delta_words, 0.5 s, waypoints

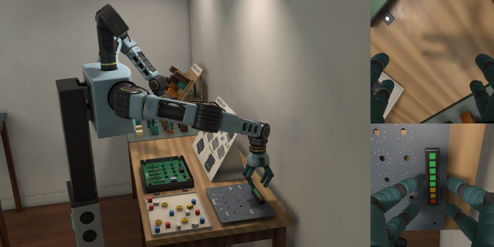R 250 817 1537, 0 100 -1, 98 0 18, 32, tips 18 -24 131, 19 24 131, -19 24 131, -19 -24 131. L -156 746 2039, 0 100 0, -86 0 50, 99, tips 19 58 131, 19 -58 131, -19 -58 131, -19 57 131. Base. Camera 902, -2 34 94, 100 4 0

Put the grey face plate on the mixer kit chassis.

R right 1 down 55 away 2 tipaway 1 open 1t500500500i500500500m500500500r500500500 L right 0 tipaway 0 close 1t500500500i500500500m500500500r500501500 B500500500
